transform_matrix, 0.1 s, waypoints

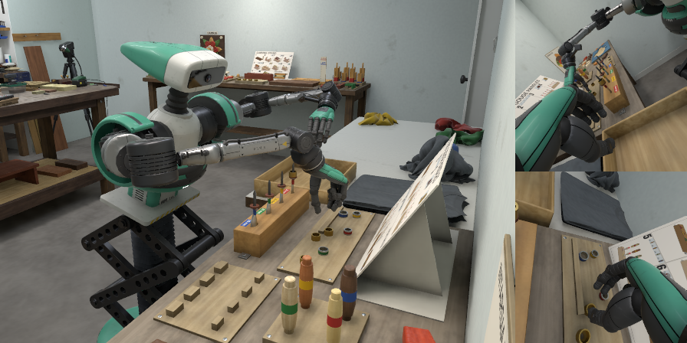R 580 -30 79, 0 0 -100, 55 84 0, 29, tips 15 25 125, 24 69 126, 7 69 126, -10 40 66, -22 39 60. L 427 291 149, 3 -34 -94, -8 94 -34, 34, tips 15 -22 125, 21 -71 125, 4 -71 126, -12 -72 122, -27 -74 109. Base. Camera 901 -1038 524, -43 84 -32, 89 45 0
right matrix: -0.838 0.545 -0.002 0.580 0.545 0.838 0.002 -0.030 0.002 0.000 -1.000 0.079; gripper: 0.029; thumb: 0.015 0.025 0.125; index: 0.024 0.069 0.126; middle: 0.007 0.069 0.126; ring: -0.010 0.040 0.066; little: -0.022 0.039 0.060
left matrix: -0.996 -0.082 0.027 0.427 -0.086 0.936 -0.341 0.291 0.002 -0.342 -0.940 0.149; gripper: 0.034; thumb: 0.015 -0.022 0.125; index: 0.021 -0.071 0.125; middle: 0.004 -0.071 0.126; ring: -0.012 -0.072 0.122; little: -0.027 -0.074 0.109
base: 0.000 0.000 0.000

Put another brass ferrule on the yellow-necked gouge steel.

right matrix: -0.864 0.504 -0.003 0.597 0.504 0.864 0.002 -0.042 0.004 0.000 -1.000 0.056; gripper: 0.030; index: 0.024 0.070 0.125; middle: 0.007 0.068 0.126; ring: -0.010 0.041 0.065; little: -0.021 0.039 0.060
left matrix: -0.996 -0.087 0.029 0.427 -0.091 0.936 -0.339 0.291 0.003 -0.340 -0.940 0.150; index: 0.021 -0.072 0.125; little: -0.027 -0.075 0.109
base: 0.000 0.000 0.001
